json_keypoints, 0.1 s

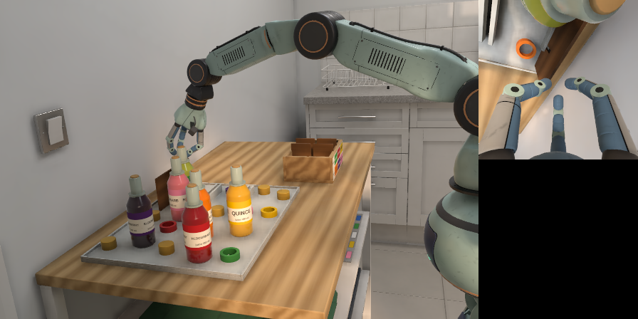R 764 -164 134, 44 -7 -90, 90 1 44, 26, tips 0 -21 146, 18 10 146, -18 11 146. Base. Camera 127 1021 478, 34 -90 -28, -94 -34 -8
{"arm": {"points": [711.7, -155.8, 241.6, 743.8, -164.4, 124.1, 785.0, -163.7, 144.3], "thumb": [0.0, -20.9, 146.2], "index": [18.3, 10.3, 146.5], "middle": [-18.0, 10.8, 146.3]}, "base": [0.0, 0.0, 0.000]}

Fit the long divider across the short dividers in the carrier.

{"arm": {"points": [711.5, -156.0, 239.3, 743.8, -164.5, 121.8, 784.9, -163.9, 142.0], "thumb": [0.0, -21.7, 146.4], "index": [18.4, 10.3, 146.4], "middle": [-18.1, 10.9, 146.3]}, "base": [-0.1, -0.2, 0.000]}
